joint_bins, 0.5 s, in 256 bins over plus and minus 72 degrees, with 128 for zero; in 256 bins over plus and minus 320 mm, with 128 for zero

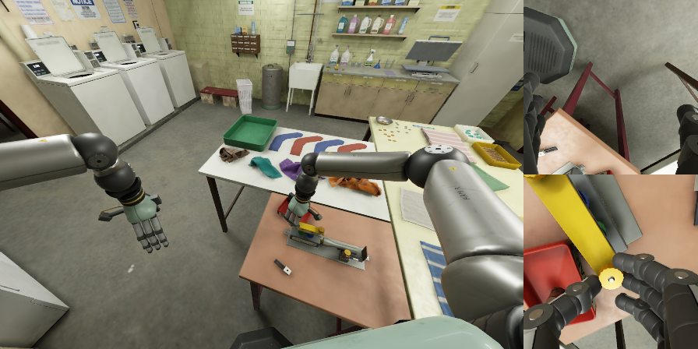R joints 85 39 -110 92 -66 -2 16, 530 -228 984, -3 5 -100, -58 81 5, 17, tips 0 -17 145, 23 11 145, 0 17 147, -23 10 145. L joints 112 50 -119 111 -73 8 -17, 498 284 1132, 1 -1 -100, 97 26 1, 126, tips 0 76 145, 23 -74 147, 0 -74 147, -23 -74 147. Torso joints 925. Base. Camera 140 -12 1656, 72 -12 -69, -16 -99 0

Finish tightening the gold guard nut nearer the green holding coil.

128 128 128 127 129 128 127 43 128 124 129 128 130 128 128 132 129 128 130 128 128 128 128 127 128 128 128 255 128 128 128 128 128 128 128 128 128 128 128 128 128 128 128 128
